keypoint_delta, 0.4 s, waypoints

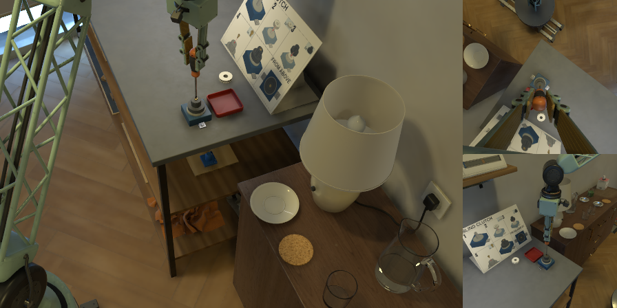R -70 1016 1167, 1 100 2, -79 0 62, 32. Camera 1266, 3 78 62, 100 -4 0

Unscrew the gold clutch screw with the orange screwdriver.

R505503499477500532518500469
